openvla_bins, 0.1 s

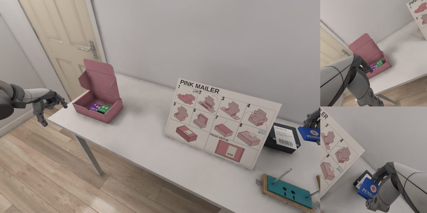R 536 92 525, 0 74 67, 23 -66 72, 50, tips 13 16 134, 25 82 135, 6 83 135, -11 82 131. L -417 30 604, 1 72 69, -27 67 -69, 58, tips 10 0 134, 16 -102 135, 7 -47 80, -11 -44 71. Base. Camera 644, 0 -74 -67

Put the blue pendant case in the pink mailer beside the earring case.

128 128 128 128 128 128 86 128 128 128 128 128 128 128 128 128 128 128 128 128 128 128 128 128 128 143 128 128 128 128 128 128 128 128 128 128 128 128 128 141 125
